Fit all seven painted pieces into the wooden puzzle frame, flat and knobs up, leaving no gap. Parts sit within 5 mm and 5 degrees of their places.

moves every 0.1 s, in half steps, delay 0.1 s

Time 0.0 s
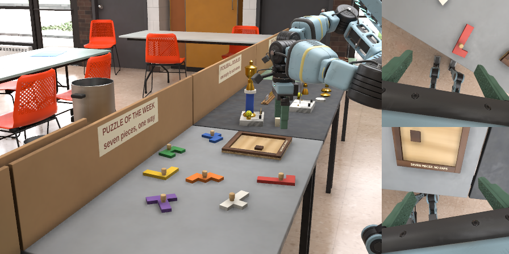C518 R593612702501600500504500600110e657541740 L567606592500600500503500600110e608564528

hold
B501497497
B503491491
B506482483
B509475476
B510472472
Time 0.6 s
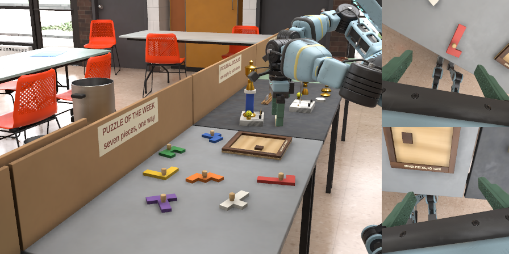C518 R595612710501600501507499600110e660541745 L564606602500600500507500600110e605564534

B510473473
B508477478
B505485486
B502494494
hold
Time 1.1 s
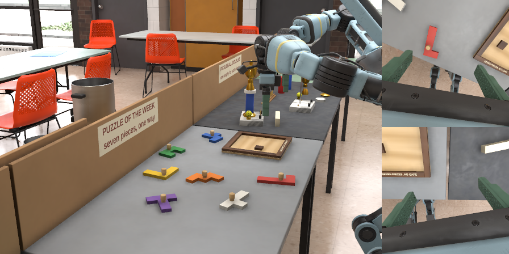C518 R599612732501600500515500599110e667541762 L560606627500600500515500599110e594564557

hold
hold
hold
hold
hold
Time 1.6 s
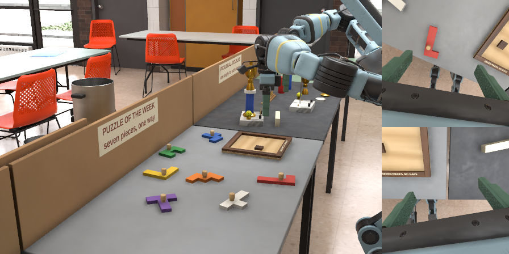C518 R600612731501600500515500599110e667541762 L560606626500600500515500599110e594564557

hold
R497476503 L506520492500492500460
R493450507 L512544484500484500460
R487420509 L519570473500474500460
R484398512 L526592466500466500460
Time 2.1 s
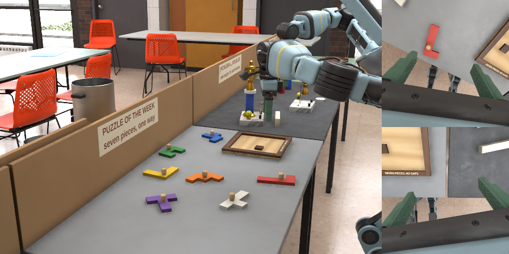C518 R598605732501600500515500599110e668540761 L562613623499600500507500600088e594566554

R482388513 L531608459500460500460e506544447
R485394513 L534614457500458500472e509542450
R488420511 L531606459501460499500e510544454
R491446508 L528594465501464499500e509542462
R496474504 L522572473499474499500e507528475
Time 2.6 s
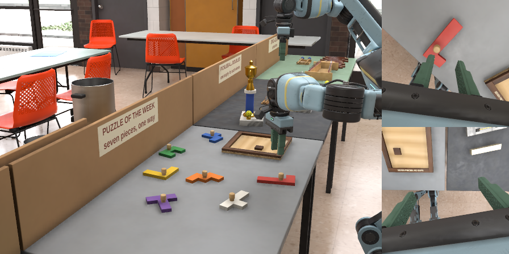C518 R594579735501600500515500599110e668533755 L570642613500600500470500595038e596578541

L514546482499482499500e505518485
L506522492
hold
L500500500500500500500
hold
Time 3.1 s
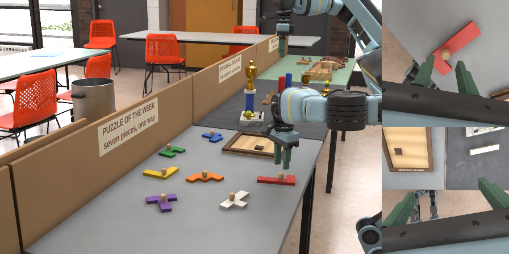C518 R594577735501600500515500599110e668531754 L573650609500600500459500591038e597583537

L500502500
L499518499
L499534499
L499542499
L500542500
L500532500
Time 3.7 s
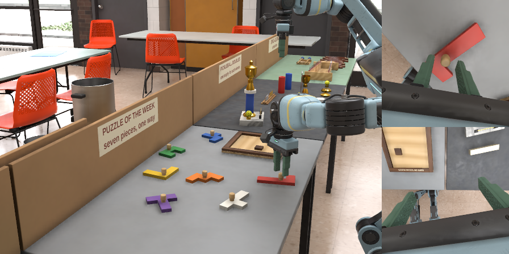C518 R594577735501600500515500599110e668531754 L572658609500600500459500591038e597586537

L500520500
L500512500
L500508500
hold
hold
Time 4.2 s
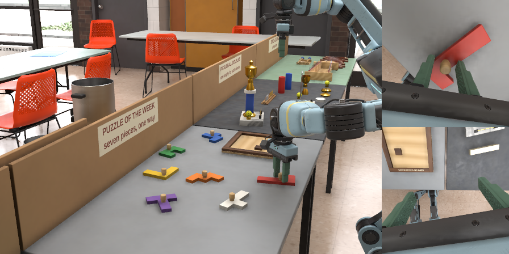C518 R594577736501600500515500599110e668531754 L572662609500600500459500591038e597589538

L500500500500500500462
hold
hold
hold
hold
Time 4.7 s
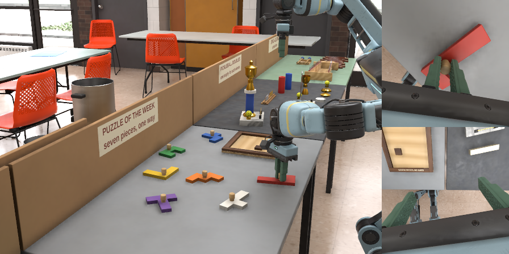C518 R594577735501600500515500599110e668531754 L572662609500600500459500591017e597589538

hold
L500478500
L500456506
L499440533501502501500e490468525
L499438565500504500500e480466553
L497450596500508500500e472474586
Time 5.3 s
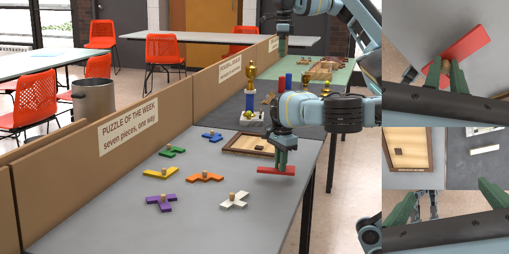C518 R594577735501600500515500599110e667532754 L572653614500600500460500592017e596585539

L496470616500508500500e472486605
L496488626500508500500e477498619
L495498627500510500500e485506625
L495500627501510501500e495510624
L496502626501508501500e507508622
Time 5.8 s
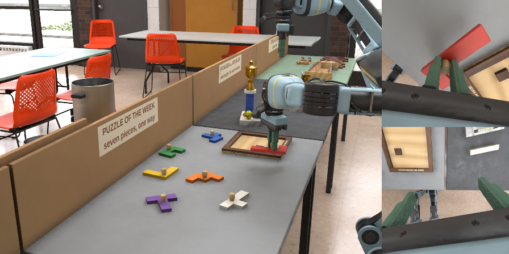C518 R594577735501600500515500599110e667532754 L571647646501600499468501595017e589582568

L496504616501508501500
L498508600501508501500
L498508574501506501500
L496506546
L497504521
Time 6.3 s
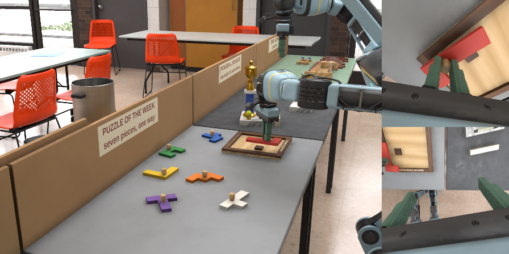C518 R594577736501600500515500599110e667532754 L570648673500600500474500597006e593585598

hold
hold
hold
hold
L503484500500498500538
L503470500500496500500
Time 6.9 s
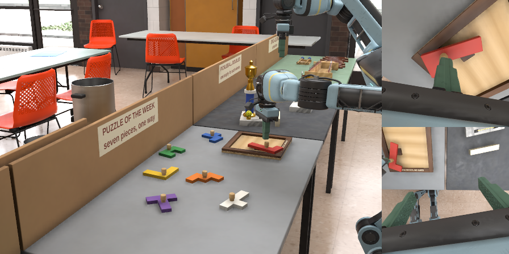C518 R594577736501600500515500599110e668532754 L570648674500600500474500597000e594586601

L503468500500496500500
L503474500
L501484499500498500500
hold
L500500500
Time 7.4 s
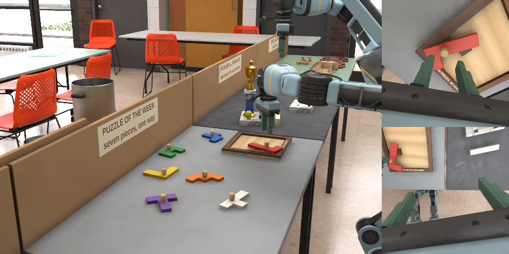C518 R594577736501600500515500599110e668532754 L571641674500600500471500596038e594583600

hold
L500504500
L501518499500500503500
L503532497497500505500
L503540497
L503542500
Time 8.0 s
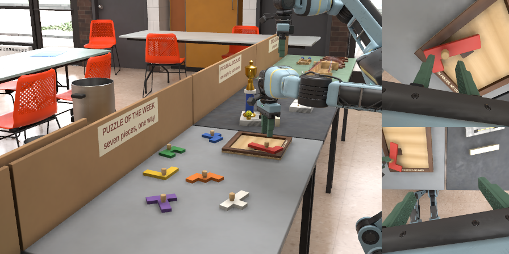C518 R594577735501600500515500599110e668532754 L571645674498600499471500596038e593584600

L500540500
L499536501e503510500
L500528500e501508501
L500520500
L500512500
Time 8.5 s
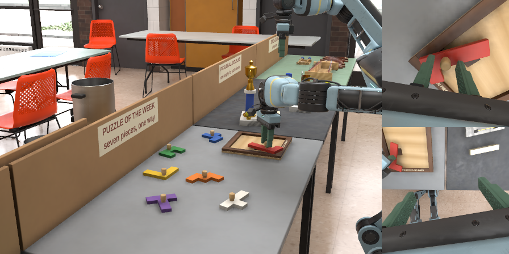C518 R594577735501600500515500599110e668531754 L571655674497600499471500596038e594589601

L500506500
hold
L500502500501502501462
hold
L499500499500500500500
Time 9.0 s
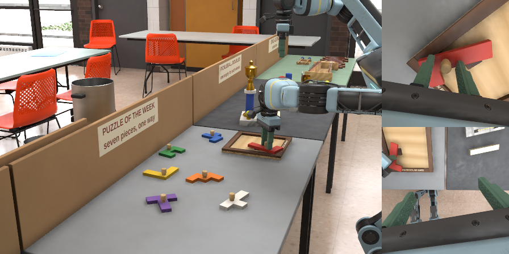C518 R594577736501600500515500599110e668532754 L571657674497600499472500596033e594590601

hold
hold
hold
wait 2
L501478501
L501456501500494500500
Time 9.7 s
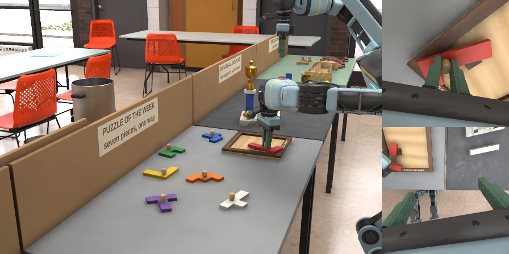C518 R594577736501600500515500599110e668532754 L571657674497600499472500596017e594590600

L496452501500474497500
L493462501502454496500
L496484504502454496500
L496502504500466497500e504494504
L497508503500482500500
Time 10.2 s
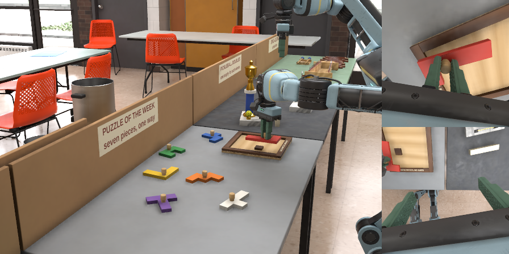C518 R594577735501600500515500599110e668531754 L570648674500600500445500583017e594586601

L499502501500494500500
hold
hold
L500512497500500503500
L501524499498498504500
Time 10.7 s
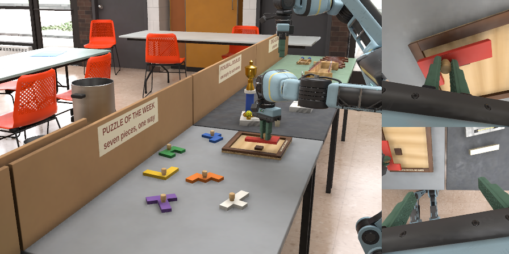C518 R594577735501600500515500599110e667531754 L570649674500600500441500580017e594586602

L500532500
L500532500499500501500
L500528500
L500520500
L500514500
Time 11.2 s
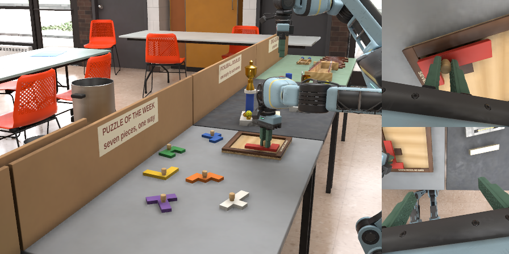C518 R594577736501600500515500599110e668531754 L570657674498600498440500580017e594590602

L500514500
L500512500
L500510500
hold
hold
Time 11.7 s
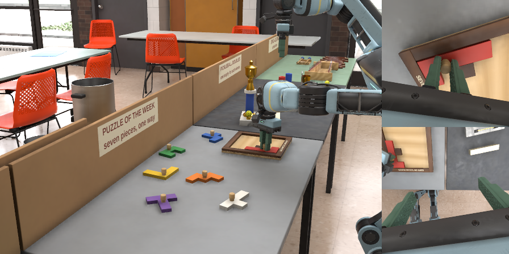C518 R594577735501600500515500599110e668531754 L570660674498600499440500580017e594592602

hold
L501502499499500501510
hold
L500502500500500500500
hold
L500490500
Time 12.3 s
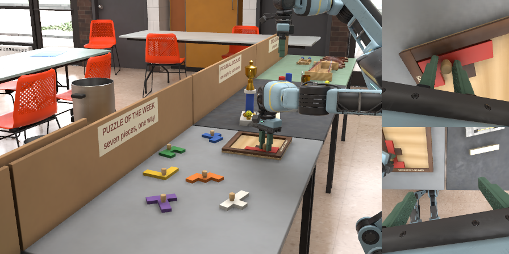C518 R594577735501600500515500599110e668531754 L570660674497600498440500580026e594592602

L500468500
L488446484500498500511
L470438454500492500500
L448446423501486499500e479464433
L435468402501482499500e480472419
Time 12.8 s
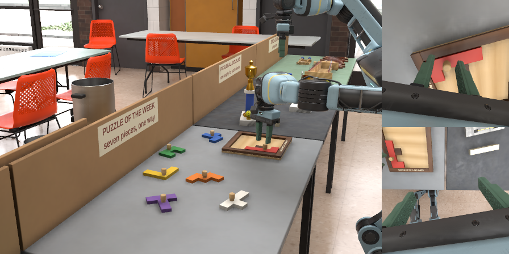C518 R594577736501600500515500599110e668531754 L566648668497600498437500577038e593587598

L429484392501480499500
L426494389500480497500
L426500389500480497500
L426502389500480500500e497500433
L429500395500480500500e501498443
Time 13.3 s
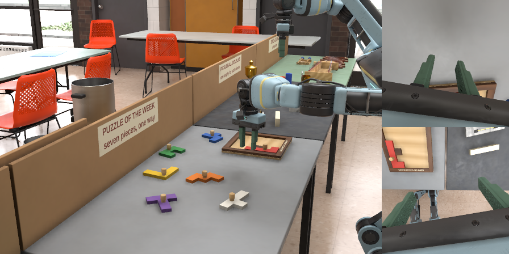C518 R594577736501600500515500599110e668532754 L546645638500600499423500564038e589584575

L435498402500482500500e500500457
L448500420500486500500
L462500445500490500500
L478502469500494500500
hold
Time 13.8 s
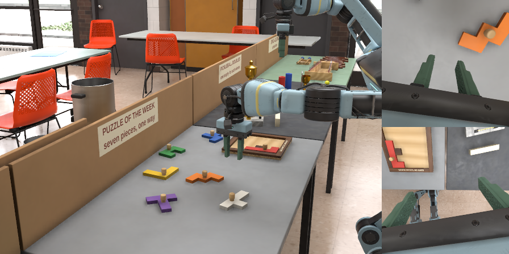C518 R594577735501600500515500599110e668532754 L532645616500600500415500553038e589584564

L499500499
hold
hold
B501500497
B505500488
B510501474
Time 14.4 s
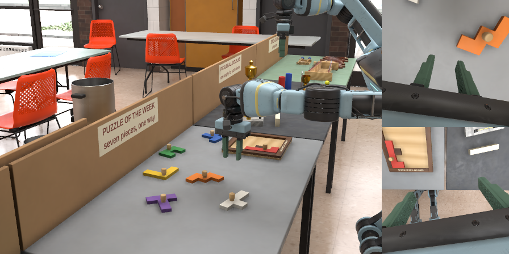C518 R595577736501600500516500599110e668532754 L532645617500600500416500554038e589585564

B515501461
B519501450
B523500441
B526500433
B527500428
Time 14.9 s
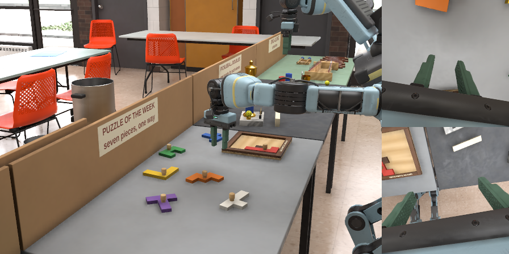C518 R605576755500600500533500594110e679532759 L522645648500600500426500568038e571585584

B528500426
B528500426
B527500429
B525501435
B522501443
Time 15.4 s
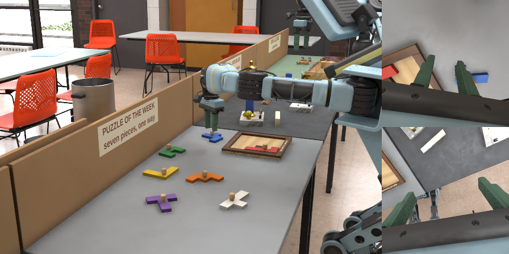C518 R627577780500600500558500582110e700532764 L518645700500600500448500585038e548585625

B518500452
B513500464
B508500477
B504500490
hold
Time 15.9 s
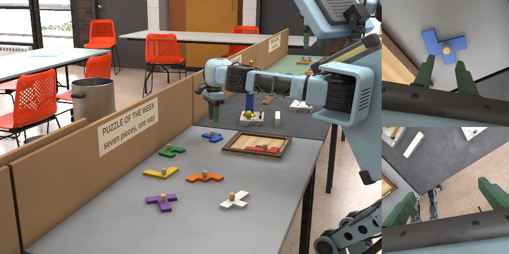C518 R642577790500600500569500573110e712532763 L522645727500600500460500592038e540585651

hold
hold
hold
hold
L497516500
L495534497
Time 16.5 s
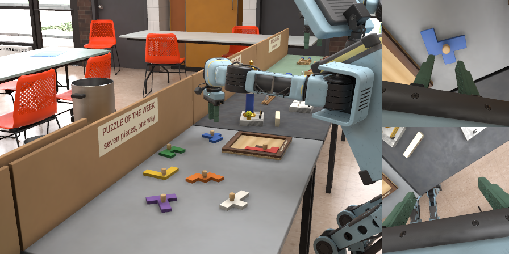C518 R641577790501600500569500573110e712532763 L522645727500600500460500592038e540585652

L495546497
L495550497
L497548500
L497540500
L500530500
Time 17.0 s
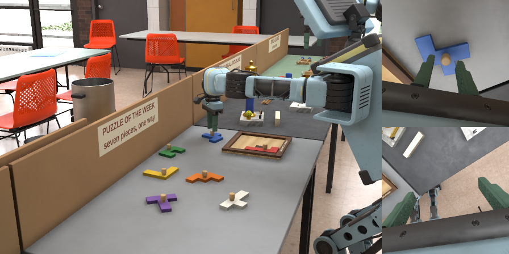C518 R641577790501600500569500573110e712532763 L521657726500600500460500592038e540591652

L500520500
L501512499
L500506500
hold
hold
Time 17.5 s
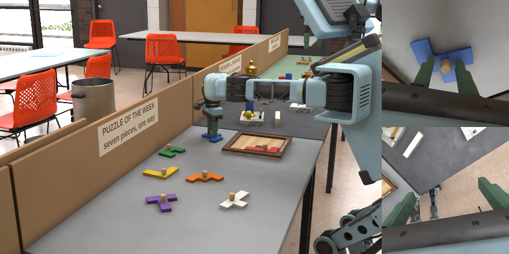C518 R641577790501600500569500573110e712532763 L521662726500600500460500592038e541594652

L500500500500500500462
hold
hold
hold
hold
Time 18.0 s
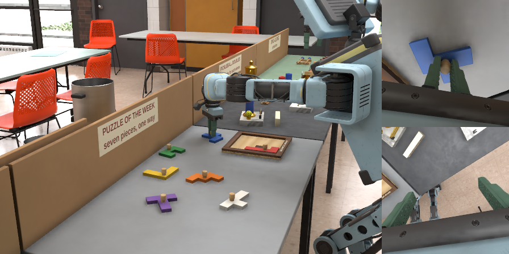C518 R641577790501600500569500573110e712532764 L521662726500600500460500592017e541594653

hold
L500478500
L503456497500506500500e495470494
L518440487500528500500
L537436475499554499500
L552450465499576499500
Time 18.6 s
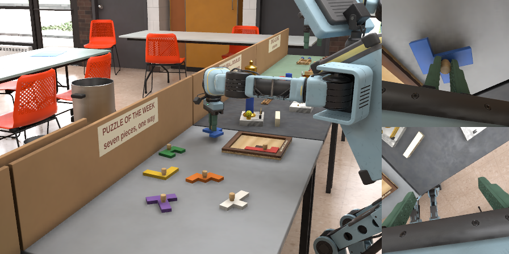C518 R641577790501600500569500573110e712531764 L522654725499600500469500595017e539589650

L561472457500590497500e478480450
L564490454500596497500e480488451
L565496453499596499500e484494455
L565498456500596500500e488494462
L565500456500598500500e489498464
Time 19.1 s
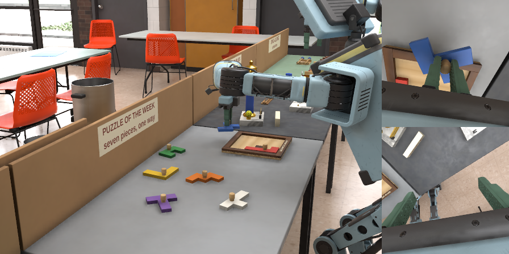C518 R641577790501600500569500573110e712532763 L539647714500600500549500587017e534584637

L565500456499598499500e491502468
L564502454499596499500e493500474
L565500456499596499500e496496480
L565498456499596499500e497496484
L565502456499596499500e495498483
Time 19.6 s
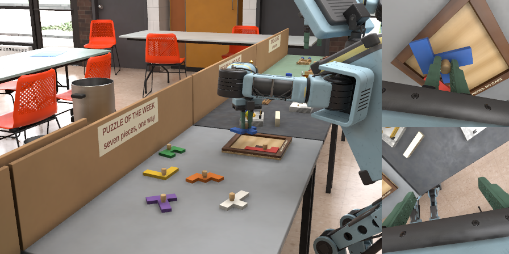C518 R641576790500600500569500573110e712531763 L556647702500600500599500514017e532583629

L562502456500596500500
L558502460500588500500
L552506465499576499500
L538508474499556499500
L524506484500536500500
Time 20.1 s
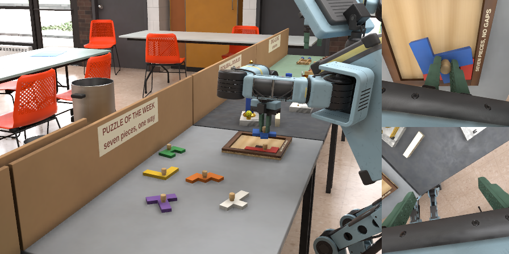C518 R641577790501600500569500573110e712532764 L573648691500600500576500435017e531584626

L512502492500518500500
L503500497
hold
hold
L499512501e501500504
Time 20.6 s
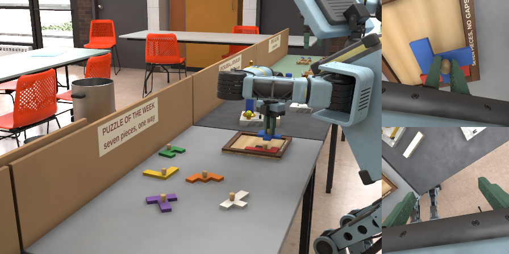C518 R641577790501600500569500573110e712532764 L576648689500600500564500423017e531585627

L499524501e501506504
L500530500
L501532501
L500530500
L500520500
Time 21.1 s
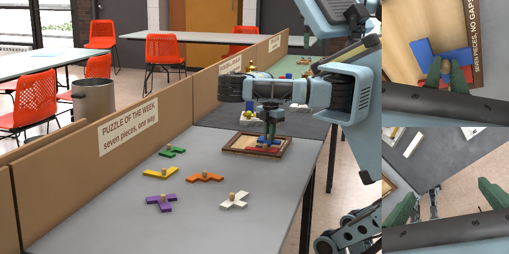C518 R641577790501600500569500573110e712532764 L576655689500600500564500423017e531587627

L500514500
L500512500
L500512500
L500510500
hold
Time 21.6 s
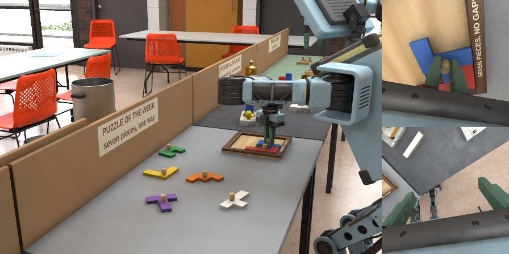C518 R641577790501600500569500573110e712532764 L576659689500600500564500423017e531590628

hold
L500502500500500500510
hold
hold
hold
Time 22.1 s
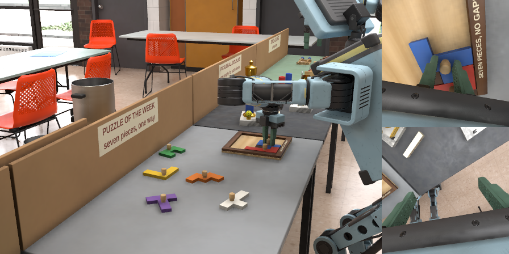C518 R641577790501600500569500573110e712532764 L576660689500600500564500423027e531590628

L500496500
L500478500
L495460497500500500511
L469452480
L437454459500502500500e491470423
L410466443e492478395
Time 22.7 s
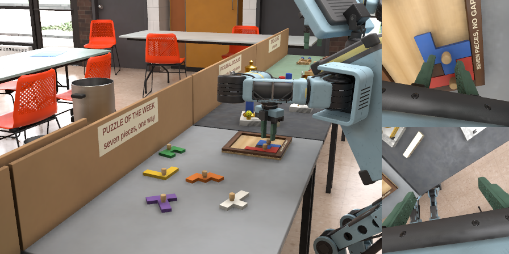C518 R642577790501600500569500573110e712532764 L573653687500600500564500423038e531587624

L398484436499502499500e499492384
L394496431499504499500e507502387
L392498432e513504397
L392500432499502501500e517506405
L392498432500504503500e522506419
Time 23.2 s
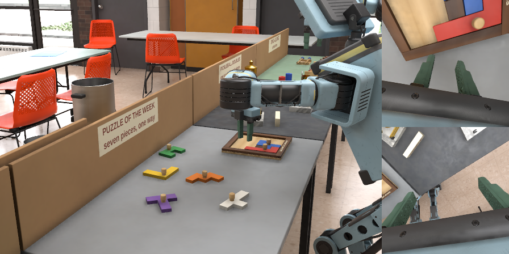C518 R641577790501600500569500573110e712532764 L546648670501600500562499422038e532585594

L392500430e523508429
L391502431500504500500e520502445
L392504432
L394498434500504500500
L392498432
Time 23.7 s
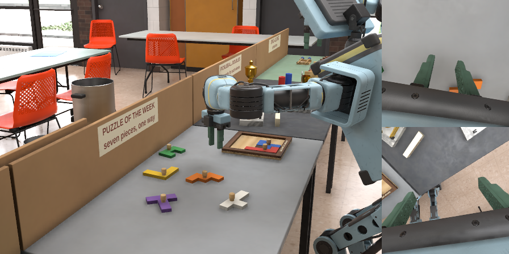C518 R641577790501600500569500573110e712532764 L517648650501600500560500420038e538586576

L391500431499504501500
L392502432
L394504434500504503500e495494507
L402508440
L414508448
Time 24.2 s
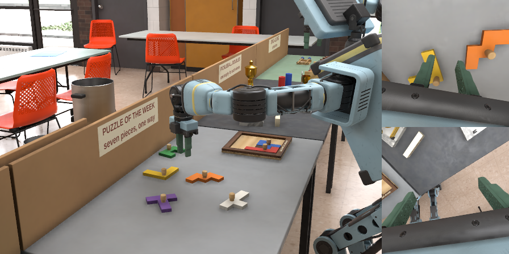C518 R641577790501600500569500573110e712532763 L488648631501600500557499418038e539587574

L437510462499502501500
L459508478
L479504492
L494502500
hold
